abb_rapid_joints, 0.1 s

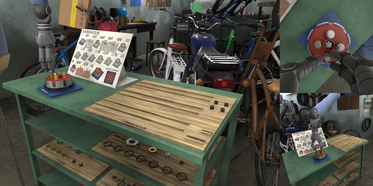R joints 100 -2 -121 86 -59 11 -18, 740 184 120, 0 0 -100, -96 -29 0, 18, tips 0 -21 177, 15 20 178, -15 20 178. Torso joints 784. Base. Camera -171 -511 403, 90 24 -37, 25 -97 0
MoveAbsJ [99.8,-2.4,-121.2,85.9,-59.0,11.5,-18.1], vmax, fine, tool0;
g_MoveTo 18.0;
Set_thumb [0.0,-20.6,176.9];
Set_index [15.2,19.9,178.0];
Set_middle [-15.2,19.8,178.1];
Set_torso [784.0];
Set_base [0.0,0.0,0.0];

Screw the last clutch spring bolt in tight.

MoveAbsJ [102.9,-4.2,-125.9,87.0,-53.3,13.8,-42.6], vmax, fine, tool0;
g_MoveTo 18.1;
Set_thumb [0.0,-20.6,177.0];
Set_index [15.2,19.6,178.0];
Set_middle [-15.2,19.5,178.0];
